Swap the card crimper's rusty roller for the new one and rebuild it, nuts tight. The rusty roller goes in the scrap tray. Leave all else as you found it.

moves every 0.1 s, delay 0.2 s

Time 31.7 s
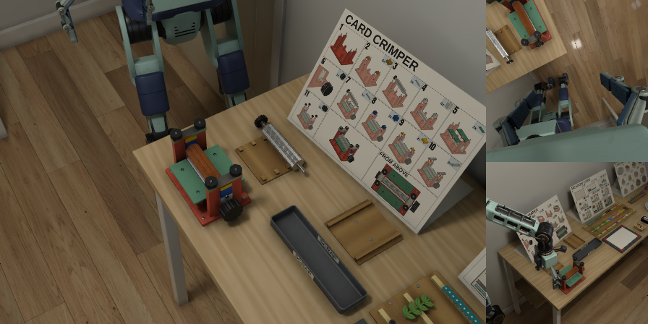C551 R430697489500600501407500464138e458599568

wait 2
B500499502
B500497503
B500495505
B499493507
B499492508
B499491509
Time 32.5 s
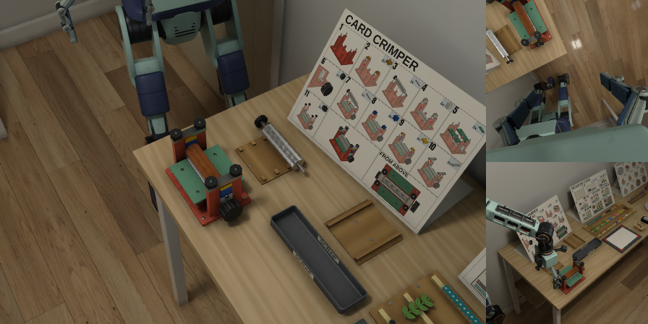C551 R430697489500600501407500463138e457599567

B500490511
B500488513
B499486515
B499485516
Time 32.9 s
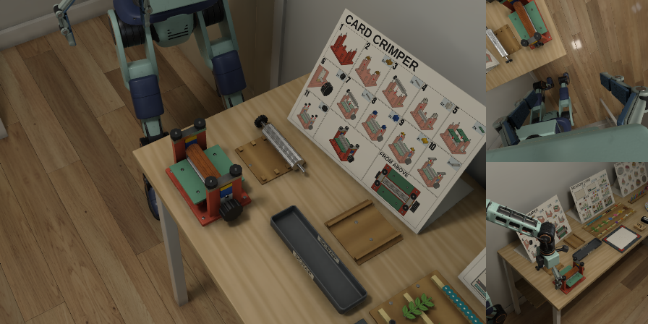C551 R429697487500600501408500461138e454599566

B499484517
B499483518
B499481521
B499479522
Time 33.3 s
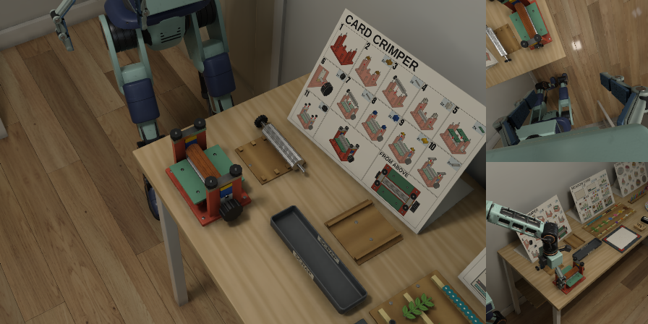C551 R428697484500600501410500456138e449599564

B499478523
B499478524
B499477525
B498474527
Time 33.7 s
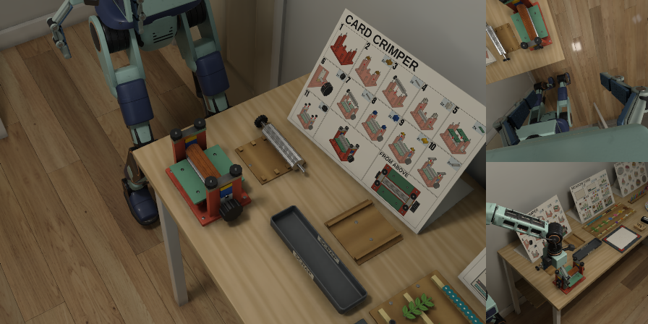C551 R427697479499600501413500450138e442599561

B498473529
B499472529
B499472530
B499470532
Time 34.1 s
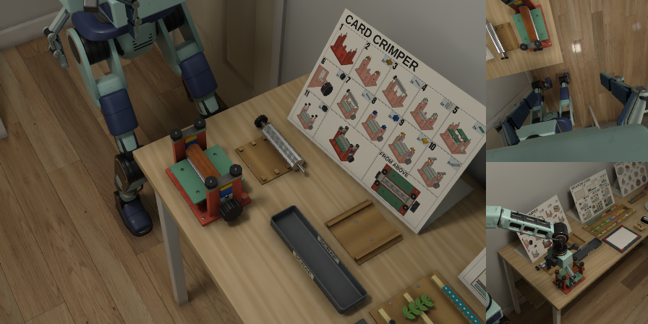C551 R426697474499600501418500443138e435599557

B499469533
B498467534
B498467535
B499467536
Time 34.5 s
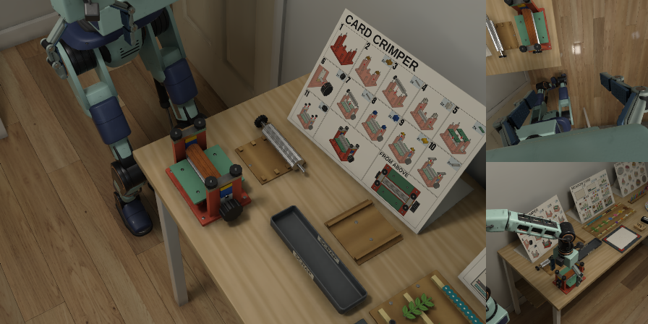C551 R426697467499600501424500436138e426599550

B499466537
B499465537
B498464538
B498463539
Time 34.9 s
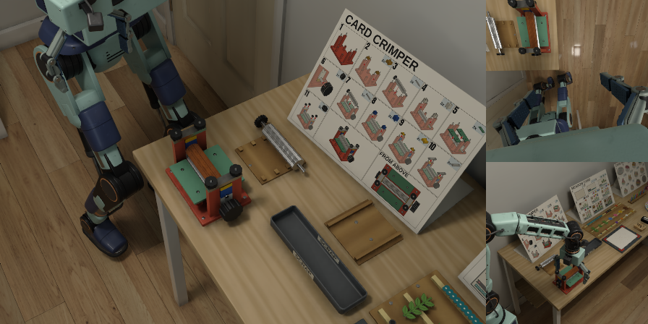C551 R426697460499600501431500427138e417599543

B499462540
B499461541
B499461542
B498461542
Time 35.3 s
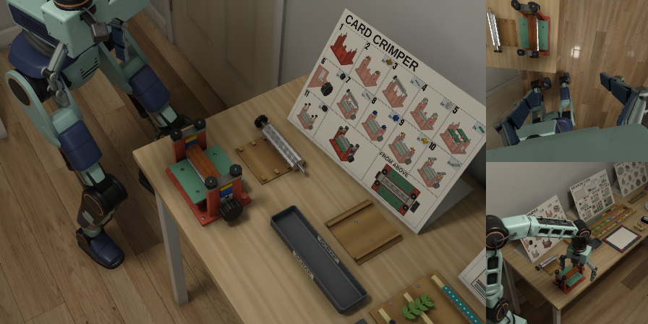C551 R427697452499600501440500420138e408599533

B498461542
B499460542
B499459543
B499459543
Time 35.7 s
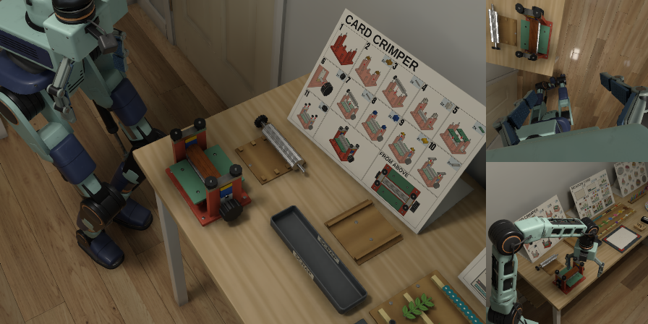C551 R429697444499600500451500413138e400599522

B498460542
B498460543
B499459544
B499460543
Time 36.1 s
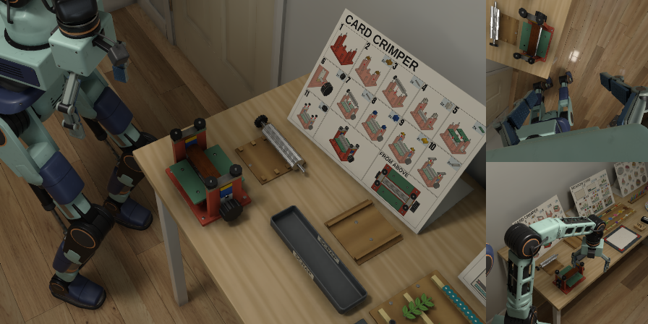C551 R432697435499600500463500407138e393599509

B499460543
B498460542
B498460542
B499460543
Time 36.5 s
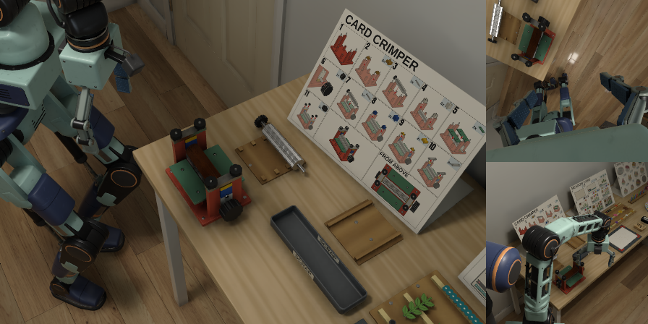C551 R437697428499600500476500403138e389599495

B499461542
B499461542
B498460542
B498461541
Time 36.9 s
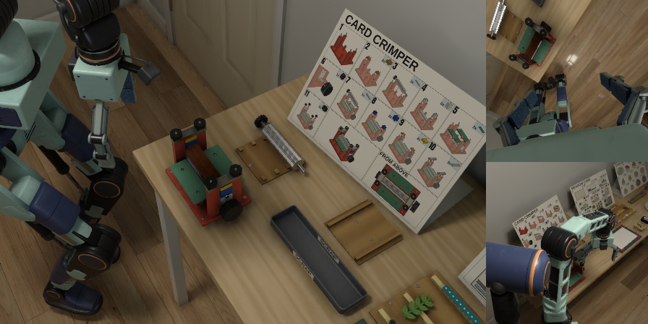C551 R443697421499600500489500401138e386599481

B499462540
B499463540
B499463539
B498463539
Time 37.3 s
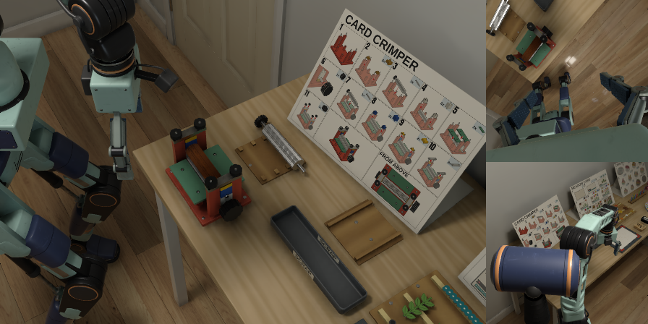C551 R448697414499600500502500400138e384599467

B498465538
B499465537
B499465537
B499467535
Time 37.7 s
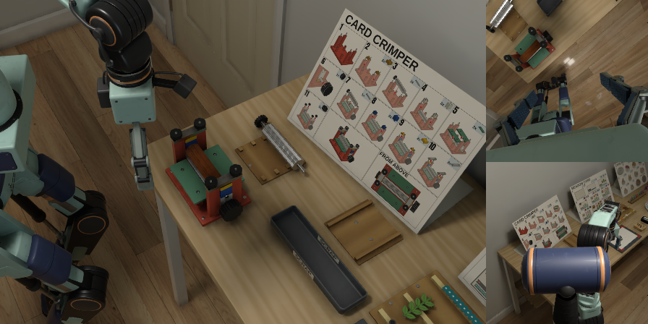C551 R455697409499600500514500401138e385599454

B498468534
B498469533
B499469533
B499470532
